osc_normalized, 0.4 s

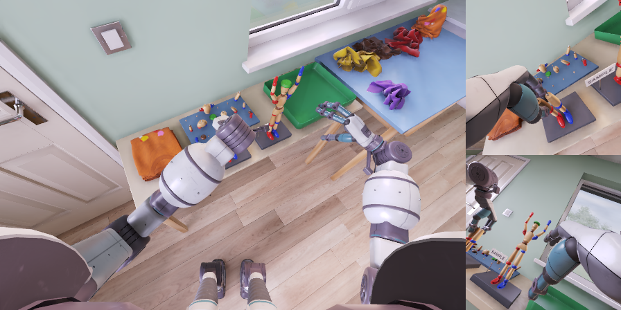R 591 -353 899, 56 66 -50, 33 38 87, 119, tips 21 -14 152, 30 130 154, 6 130 154. L 534 30 862, 2 1 -100, -89 -45 -2, 10, tips 21 -42 153, 33 -72 154, 8 -72 154. Base. Camera 121 0 1506, 48 0 -88, 1 -100 0

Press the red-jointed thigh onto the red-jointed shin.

[-0.002, 0.000, -0.006, 0.000, 0.000, 0.000, -1.00, 0.000, 0.000, 0.000, 0.000, 0.000, 0.000, 0.000, 0.000, 0.000, 0.000, 0.000, 0.055, 0.000, 0.001, 0.001, 1.00, 0.005, -0.008, -0.004, 0.000, 0.000, 0.000, 0.002, -0.008, 0.011, 0.000, 0.000, 0.000]
